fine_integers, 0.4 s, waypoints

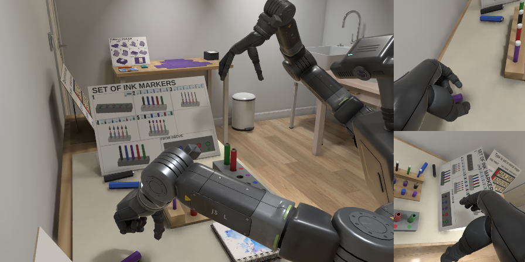R 499 -224 315, 0 0 -100, 100 0 0, 96, tips 15 -12 123, 21 106 124, 4 106 125, -13 107 122, -28 104 102. L 690 256 82, -9 -20 -98, -91 41 0, 17, tips 15 -24 124, 15 -70 125, 7 -43 74, -10 -40 66, -21 -39 59. Base. Camera 509 855 536, 11 -93 -35, -99 -12 -2
49878,-22382,31527,22208,22203,3,9600,1496,-1203,12306,2110,10564,12424,396,10632,12533,-1254,10668,12163,-2814,10436,10223,69007,25609,8158,15958,-24807,1712,1749,1480,-2397,12436,1546,-6962,12489,656,-4331,7368,-987,-4004,6597,-2112,-3924,5939,0,0,0

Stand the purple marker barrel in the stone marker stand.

49883,-22379,31517,22214,22213,-7,9600,1492,-1200,12307,2112,10562,12425,393,10631,12533,-1256,10666,12164,-2815,10434,10224,74557,31335,5426,14921,-26891,566,1733,1491,-2384,12438,1539,-6935,12484,618,-4303,7385,-1004,-4009,6594,-2168,-3933,5901,0,-2,0
